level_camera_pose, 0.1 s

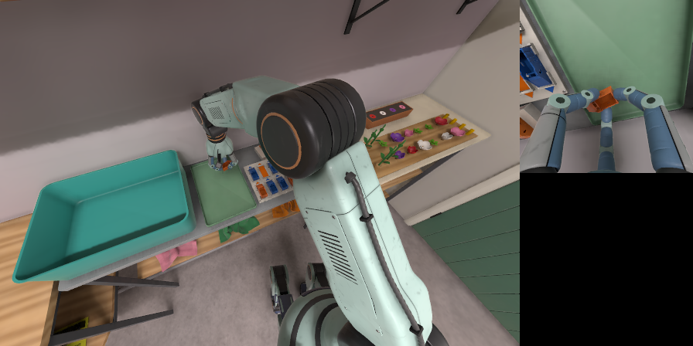R -139 550 413, 0 100 0, -92 0 38, 25, tips 0 -20 147, 18 10 146, -18 11 147. Camera 592, 0 83 56, 100 0 0
R465638353500600500408500538025t500500500i500500500m500500500

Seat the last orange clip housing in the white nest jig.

R472634352501600500402501518010t500505498i495497498m506495497
